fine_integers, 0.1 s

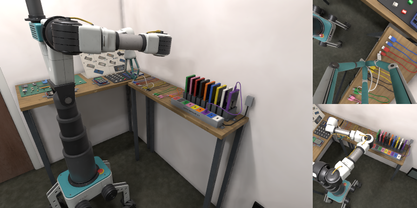R 485 76 936, 10 -2 -99, 99 -4 10, 0, tips 0 -5 197, 5 4 199, -6 4 199. Base. Camera -181 -922 1358, 58 66 -47, 75 -66 0
48520,7562,93591,22044,21203,935,0,0,-529,19711,451,395,19855,-618,378,19893,0,0,0

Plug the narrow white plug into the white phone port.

49410,7554,101298,22479,20687,1087,775,0,538,19297,-1148,-653,19050,1075,-568,19091,21,-5,2
